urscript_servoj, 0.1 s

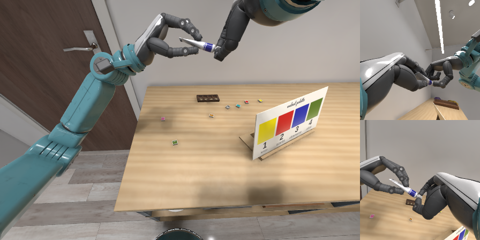R joints 131 33 -73 121 -111 97 -76, 519 -65 1105, 32 30 -90, 94 -23 25, 1, tips 18 35 107, 18 57 108, 6 45 63. L joints 69 25 -33 104 119 -31 -6, 529 -12 1122, -21 -97 -14, -58 24 -78, 6, tips 14 -34 125, 24 -55 126, 6 -55 125. Torso joints 151. Base. Head 3 47. Camera 221 4 1201, 68 3 -73, 5 -100 0
servoj([2.2909, 0.5711, -1.2668, 2.1116, -1.9416, 1.6897, -1.3297]) # right
rq_move(253) # right
set_thumb([0.018, 0.035, 0.107]) # right
set_index([0.018, 0.057, 0.108]) # right
set_middle([0.006, 0.045, 0.063]) # right
servoj([1.1970, 0.4409, -0.5812, 1.8215, 2.0842, -0.5427, -0.0978]) # left
rq_move(239) # left
set_thumb([0.014, -0.034, 0.125]) # left
set_index([0.024, -0.055, 0.126]) # left
set_middle([0.006, -0.055, 0.125]) # left
set_torso([0.151])
set_base([0.000, 0.000, 0.0000])
set_head([0.0510, 0.8204])

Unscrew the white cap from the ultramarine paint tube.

servoj([2.2899, 0.5703, -1.2685, 2.1116, -1.9433, 1.6890, -1.3290]) # right
rq_move(255) # right
set_thumb([0.019, 0.050, 0.099]) # right
set_index([0.022, 0.041, 0.096]) # right
servoj([1.4054, 0.6672, -0.8790, 1.9344, 1.9296, -0.2865, 0.4647]) # left
rq_move(255) # left
set_thumb([0.015, -0.038, 0.124]) # left
set_index([0.024, -0.053, 0.125]) # left
set_middle([0.006, -0.054, 0.125]) # left
set_base([0.000, 0.000, 0.0001])
